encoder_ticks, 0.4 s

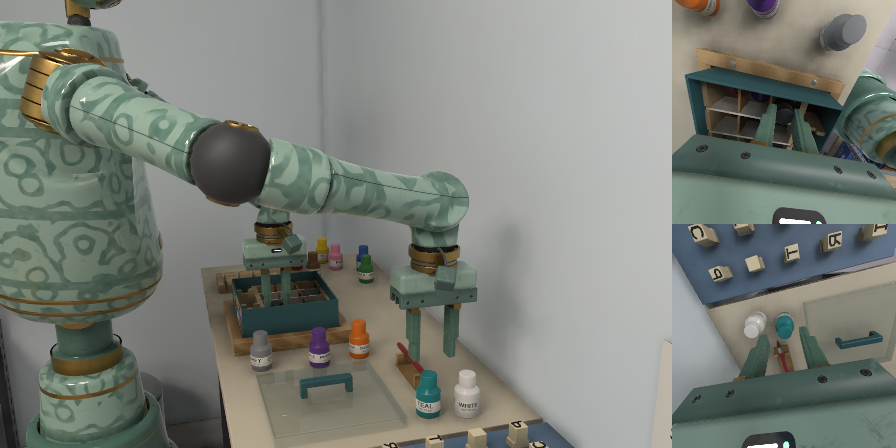R joints 74 53 -85 72 -125 90 -98, 517 -415 907, -1 -1 -100, -100 0 1, 42. L joints 62 -2 -88 86 92 -110 32, 349 -84 876, 0 0 -100, -100 1 0, 22. Torso joints 388. Base. Camera 181 -1192 1299, 24 94 -24, 97 -25 -2
2888,2657,1080,2862,629,3068,937,42,2751,2027,1042,3027,3100,796,2417,22,388,0,0,2048

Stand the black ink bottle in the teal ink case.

2888,2657,1080,2863,629,3068,937,42,2750,2026,1042,3026,3099,797,2416,37,388,0,0,2048
